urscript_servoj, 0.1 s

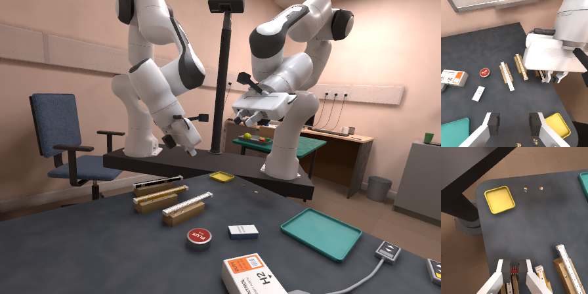R joints 31 14 9 131 53 39 45, 439 24 117, -23 50 -84, 77 62 16, 9. L joints 57 -23 -27 156 100 7 57, 463 176 232, 49 -57 -66, -78 -62 -4, 37. Camera 1067 206 291, -96 -14 -23, -16 98 10
servoj([0.5415, 0.2399, 0.1534, 2.2942, 0.9257, 0.6746, 0.7769]) # right
rq_move(227) # right
servoj([0.9910, -0.3946, -0.4770, 2.7155, 1.7514, 0.1170, 0.9885]) # left
rq_move(137) # left

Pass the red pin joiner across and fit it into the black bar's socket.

servoj([0.6283, 0.2564, 0.1289, 2.3127, 0.7312, 0.5579, 0.9393]) # right
rq_move(255) # right
servoj([0.9902, -0.3904, -0.4736, 2.7120, 1.7622, 0.1170, 0.9789]) # left
